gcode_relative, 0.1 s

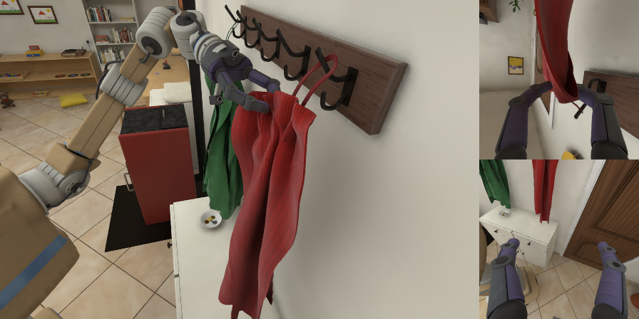R 332 -228 1497, 46 75 -47, 88 -46 12, 126, tips 0 -74 146, 0 74 147. L 527 407 1745, 90 -36 -25, 34 93 -13, 19, tips 0 18 145, 0 -18 146. Camera 659 78 1900, -39 70 -60, 87 50 2

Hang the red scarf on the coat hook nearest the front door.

T2 G91 G1 X3.7 Y4.1 Z-7.0 A0.6 B-0.7 C0.0 S4.3
